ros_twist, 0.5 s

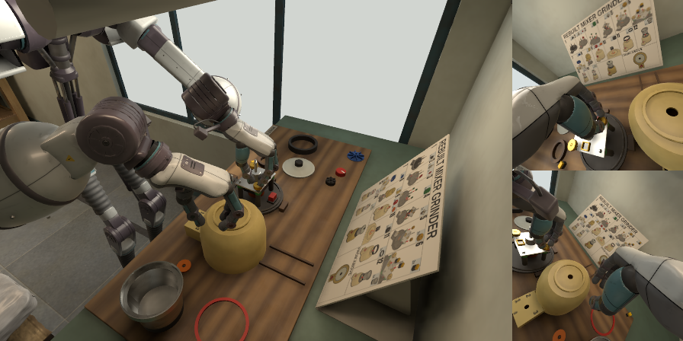R 746 -216 196, 0 0 -100, 86 51 1, 27, tips 22 34 153, 33 82 155, 9 82 155. L 722 3 134, 0 -1 -100, -88 -48 1, 7, tips 22 -44 153, 33 -71 155, 9 -72 155. Base. Camera 1026 -508 629, -40 67 -62, 87 50 -2

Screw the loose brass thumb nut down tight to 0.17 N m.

right_twist: {linear: {x: 0.000, y: 0.000, z: 0.000}, angular: {x: 0.00, y: 0.00, z: 0.00}}
right_gripper: {position: 0.028}
right_thumb: {thumb_x: 0.000, thumb_y: 0.000, thumb_z: 0.000}
right_index: {index_x: 0.000, index_y: 0.000, index_z: 0.000}
right_middle: {middle_x: 0.000, middle_y: 0.000, middle_z: 0.000}
left_twist: {linear: {x: 0.001, y: 0.001, z: -0.001}, angular: {x: -0.02, y: -0.01, z: 0.32}}
left_gripper: {position: 0.005}
left_thumb: {thumb_x: 0.000, thumb_y: -0.002, thumb_z: 0.002}
left_index: {index_x: 0.000, index_y: 0.001, index_z: 0.002}
left_middle: {middle_x: 0.000, middle_y: 0.003, middle_z: 0.001}
cmd_vel: {linear: {x: 0.000, y: 0.000}, angular: {z: 0.000}}
